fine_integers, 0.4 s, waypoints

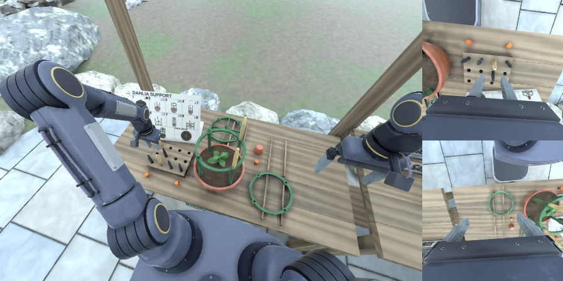R 321 -259 483, 0 0 -100, 0 100 0, 110. L 395 407 225, 0 0 -100, 0 100 0, 36. Base. Camera 42 21 900, 56 16 -81, 28 -96 0
32097,-25909,48320,2,-31399,11,11000,39543,40731,22478,-39,-31388,62,3577,0,0,0

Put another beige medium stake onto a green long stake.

32075,-25913,48319,2,-31407,13,11000,39337,41300,11373,-26,-31430,-22,3577,-1,5,4
